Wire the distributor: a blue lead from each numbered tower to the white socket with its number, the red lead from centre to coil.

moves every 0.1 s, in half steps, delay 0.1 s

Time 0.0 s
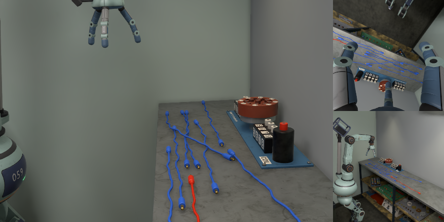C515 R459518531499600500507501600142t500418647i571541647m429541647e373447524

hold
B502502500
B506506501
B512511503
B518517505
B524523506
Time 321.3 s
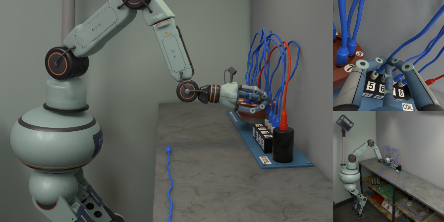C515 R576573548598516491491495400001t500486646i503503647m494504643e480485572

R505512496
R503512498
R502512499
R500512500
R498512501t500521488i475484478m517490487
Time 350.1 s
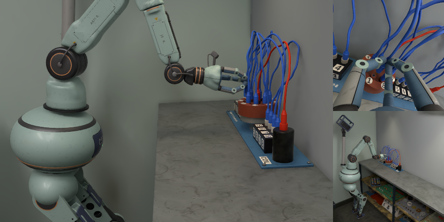C515 R566563581599516498499494400001t500486646i503503647m494504642e472472589

R494514502
R500512500502500499500
R504512499
R506510498
R503512498
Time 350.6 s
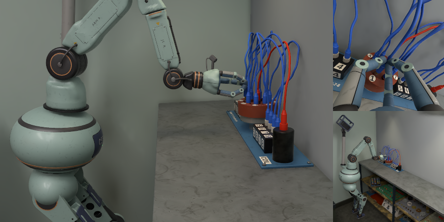C515 R565566582599514498499496400001t500486646i503503647m494504642e475475588

R502512499
R500512500
R498514501t500521488i474484477m516490488
Rt500524485i470482472m520488484
Rt500527482i467480467m523486480
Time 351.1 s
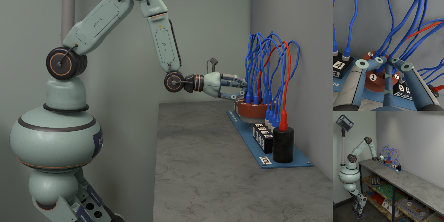C515 R565569581599514498499496400001t500486646i503503647m494504642e477477588

Rt500530480i464478462m526484476
Rt500533477i462477457m529483472
R500508500t500534475i461476454m530482470
R500520500
R500534500
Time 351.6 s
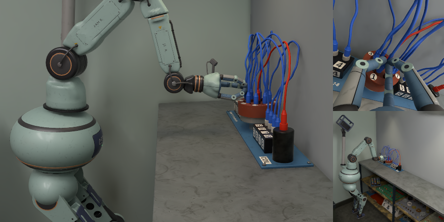C515 R565569581599513498499496400000t500486646i503503647m495504642e478478588

R500544500
R502548499
R500546497
R500542497
R500522497
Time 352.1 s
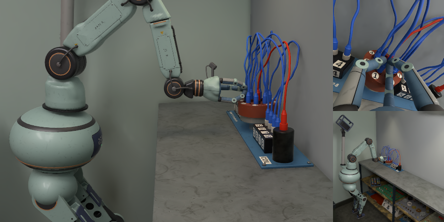C515 R565571582600510499499497400000t500486646i503503647m496505642e481481587

R499504498
R499502498
hold
hold
hold
hold
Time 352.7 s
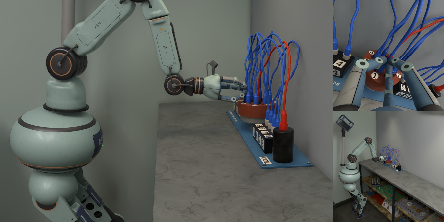C515 R565570582599513498499496400000t500486646i503503647m495504642e478479588

R500504500t500529479i465479461m525484475
R500500500t500509492i487492485m506495493
Rt500483500i520510499m480510504
R499502498t500474501i532518500m471516505
R490500500t500471502i536519501
R482494499t500485501i522512501m482511502
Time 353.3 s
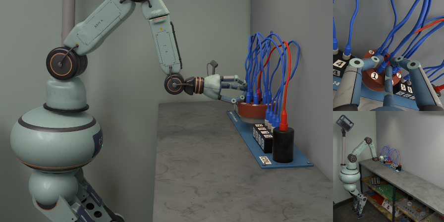C515 R565570582599514498499496400039t500467646i522513646m479511645e478478588

R468496497t500496500i509505500m483511501
R455492497t500501500m485508501
R439486500t500502500i499500500m494503500
R427484501t500501500m501499500
R424482501m504497500
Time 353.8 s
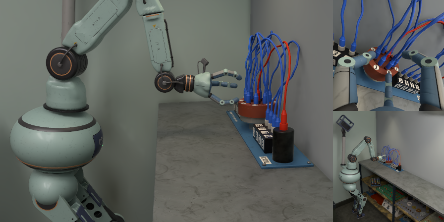C515 R553567582599514498499496400069t500459647i536521646m461523646e472472588

R424482501
R428484498
R453490499
hold
hold
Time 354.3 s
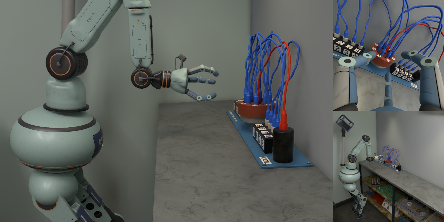C515 R536563582599514498499496400066t500459647i536521646m464520646e467468587

hold
hold
hold
hold
hold
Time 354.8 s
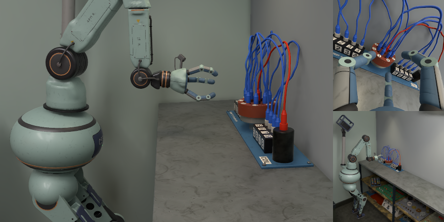C515 R537563582599514498499496400066t500459647i536521646m464520646e467468587

hold
hold
hold
hold
hold
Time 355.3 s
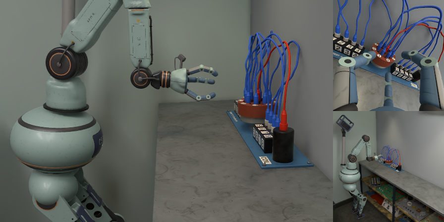C515 R537563582599514498499496400066t500459647i536521646m464520646e467468587

done
